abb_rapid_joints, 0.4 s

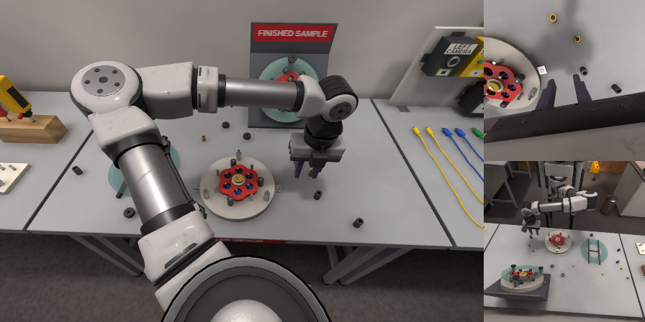R joints -42 107 86 126 74 83 -84, 592 -146 92, 0 0 -100, 1 -100 0, 34. Torso joints 622. Base. Head 3 50. Camera 246 4 549, 64 3 -77, 5 -100 0
MoveAbsJ [-42.5,107.3,86.5,126.2,73.9,82.6,-83.6], vmax, fine, tool0;
g_MoveTo 33.8;
Set_torso [622.4];
Set_base [0.0,0.0,0.0];
Set_head [2.7,50.4];

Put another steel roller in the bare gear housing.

MoveAbsJ [-33.9,106.7,90.8,126.2,76.9,79.4,-91.3], vmax, fine, tool0;
Set_base [-0.1,0.2,0.0];
